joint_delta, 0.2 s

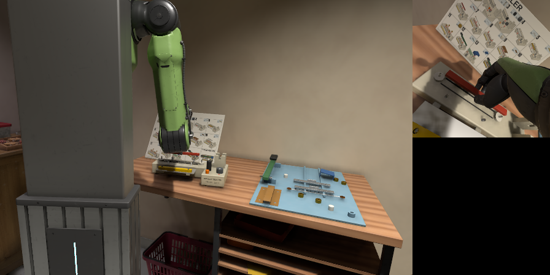R joints -7 7 114 -72 10, 442 -203 931, -2 -2 -100, 99 -13 -2, 10, tips 15 33 124, 24 59 125, 6 57 125, -10 43 56. Torso joints 869. Base. Camera -723 -297 1235, 98 -2 -20, -1 -100 4

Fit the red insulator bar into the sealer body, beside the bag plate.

R492497464548501490t500511497i499496499m500493497r500500500 B500500500
